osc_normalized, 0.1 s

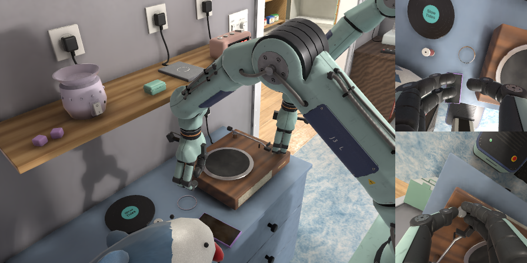R 593 -169 89, 11 5 -99, -45 89 0, 7, tips 0 -17 177, 15 9 178, -15 17 178. L 659 233 153, 5 0 -100, 30 -96 2, 20, tips 0 22 159, 15 -20 160, -15 -20 160. Camera 94 720 802, 62 -57 -53, -71 -70 -7

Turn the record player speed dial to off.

[0.000, 0.000, 0.000, 0.000, 0.000, 0.083, 1.00, 0.000, 0.000, 0.000, 0.000, 0.000, 0.000, 0.000, 0.000, 0.000, 0.000, 0.000, 0.000, 0.000, 0.000, 0.000, 0.74, 0.000, 0.000, 0.000, 0.000, 0.000, 0.000, 0.000, 0.000, 0.000]
